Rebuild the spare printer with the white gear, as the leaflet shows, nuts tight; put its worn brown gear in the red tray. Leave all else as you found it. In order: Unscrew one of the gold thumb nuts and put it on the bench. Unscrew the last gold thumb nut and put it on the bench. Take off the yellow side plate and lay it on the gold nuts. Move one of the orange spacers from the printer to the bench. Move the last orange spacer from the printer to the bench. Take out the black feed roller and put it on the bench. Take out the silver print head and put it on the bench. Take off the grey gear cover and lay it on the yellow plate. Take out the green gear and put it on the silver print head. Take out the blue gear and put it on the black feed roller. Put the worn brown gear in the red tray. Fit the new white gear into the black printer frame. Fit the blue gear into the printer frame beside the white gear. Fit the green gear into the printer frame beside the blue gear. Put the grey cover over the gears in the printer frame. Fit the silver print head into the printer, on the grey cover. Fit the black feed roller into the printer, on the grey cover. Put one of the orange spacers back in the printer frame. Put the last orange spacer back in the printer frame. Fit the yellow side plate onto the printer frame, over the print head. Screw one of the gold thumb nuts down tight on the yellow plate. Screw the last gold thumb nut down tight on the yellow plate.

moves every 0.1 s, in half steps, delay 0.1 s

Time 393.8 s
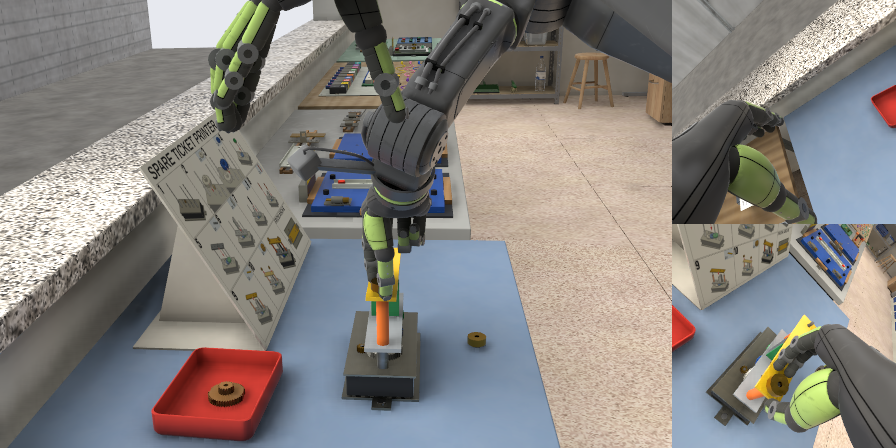C520 R511590460500600500472500596032t515523625i524570626m507570625r490541562l479540557e561511490 L495526390500600500600500495096t515512623i521394624m504394625r487393622l472396602e550511327

R500498500499390502500r500500502e547520588
R503498499500390500500r500500502
R503498499500390500500r500500502l500500501
R501498498500390500500r500500502
R502498501499400502500e559522560
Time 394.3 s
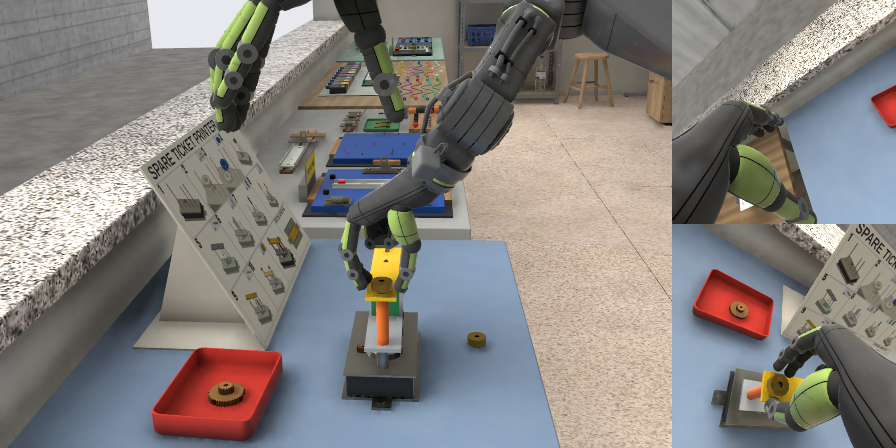C520 R511590460501600500406500534032t515523625i524570626m507570625r490541565l479539559e573515509 L495526390500600500600500495096t515512623i521394624m504394625r487393622l472396602e550512327

R502498501499412502500
R500498500500420500500
R498498499500428500500
R498498499499436502500e511530516
R501498498499438502500e506550518
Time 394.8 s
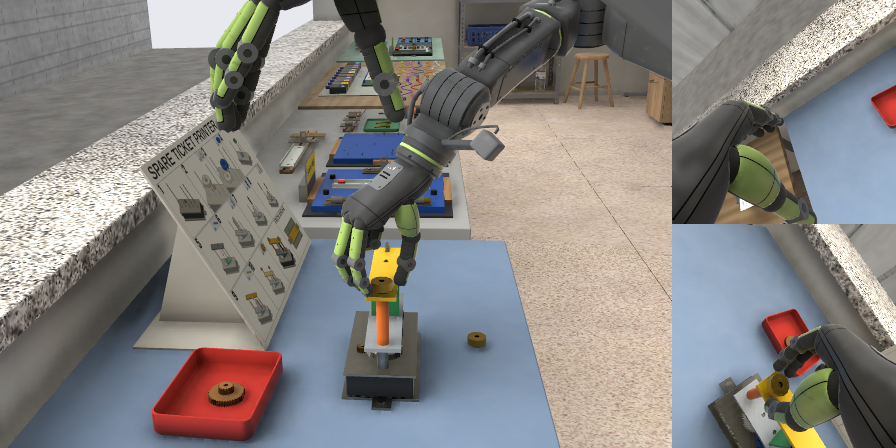C520 R510590460500600501410500457032t515523625i524570626m507570625r490541566l479539560e585519521 L495526390500600499600500495096t515512623i521394624m504394625r487393622l472396602e550512327

R503498499500434500500e497564512
R503498499500430500500
R503500499500426500500
R501496498500420500500
R502498497500410500500
